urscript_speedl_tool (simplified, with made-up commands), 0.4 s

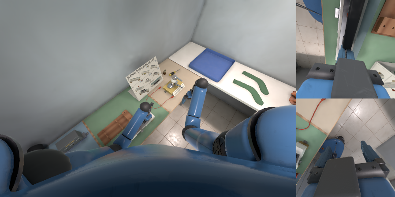R 341 716 406, 0 100 0, 100 0 10, 94. L -19 820 290, 0 100 0, -71 0 70, 8. Base. Camera 1684, 0 86 52, 100 0 0

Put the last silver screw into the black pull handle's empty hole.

right: speedl(in_tool([0.000, 0.000, 0.000, 0.00, 0.00, 0.00]), a=5)
right: rq_move(0)
left: speedl(in_tool([0.000, 0.000, 0.022, 0.00, 0.00, 0.00]), a=5)
left: rq_move(255)
set_base([0.000, 0.000, 0.000])
